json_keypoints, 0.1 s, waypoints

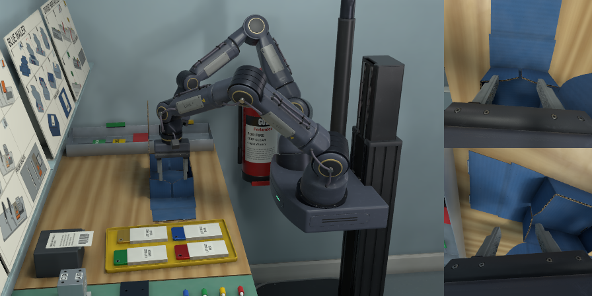R 520 -242 890, 35 11 -93, -39 92 -3, 61. L 519 16 861, 0 0 -100, 100 -1 0, 68. Base. Camera 586 1734 1641, -12 -92 -37, -99 13 0
{"right": {"points": [478.6, -255.8, 1001.9, 536.0, -279.5, 891.5, 504.3, -204.8, 888.8]}, "left": {"points": [518.8, 15.7, 981.3, 562.7, 15.4, 861.2, 474.6, 16.1, 861.3]}, "base": [0.0, 0.0, 0.000]}

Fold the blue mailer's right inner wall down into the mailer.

{"right": {"points": [481.5, -275.1, 1006.2, 534.5, -293.5, 892.6, 491.3, -224.8, 890.4]}, "left": {"points": [518.1, 16.3, 972.3, 562.6, 16.1, 852.4, 474.3, 16.6, 852.2]}, "base": [0.2, -0.4, 0.000]}
